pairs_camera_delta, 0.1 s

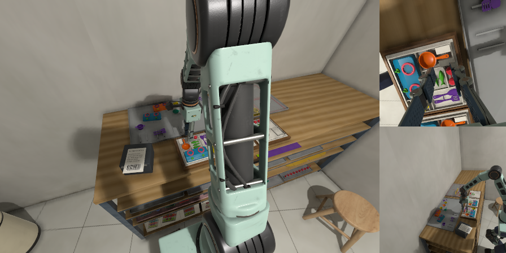R -6 39 711, -4 73 69, -33 -66 68, 32. Base. Camera 603, 0 -71 -70

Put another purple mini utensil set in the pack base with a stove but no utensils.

position x=-61 y=-20 z=+21 rotation rx=-2.0 ry=-5.6 rz=+4.3 | base forward=+0 left=+0 turn_left=+0.0
